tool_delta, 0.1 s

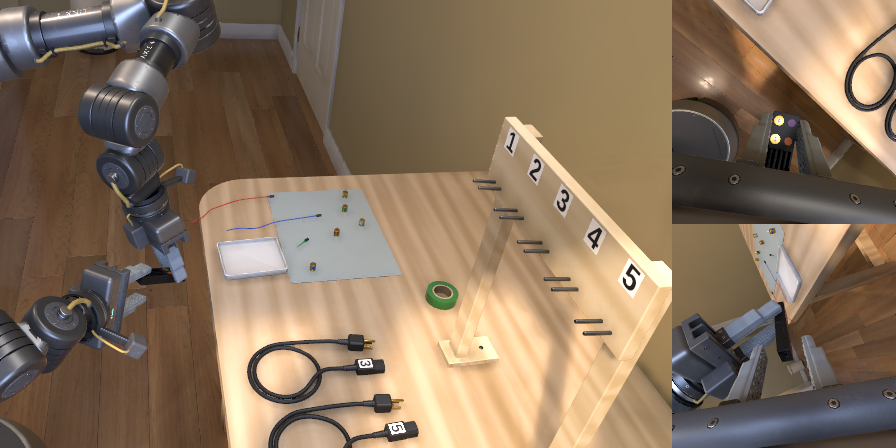R -223 708 753, 31 36 88, -13 93 -33, 40. L -183 724 815, 26 97 1, 66 -17 -73, 27. Camera 851, 7 59 80, 99 -12 0

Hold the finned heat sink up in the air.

R499499520499501500500 L500500500500500500473
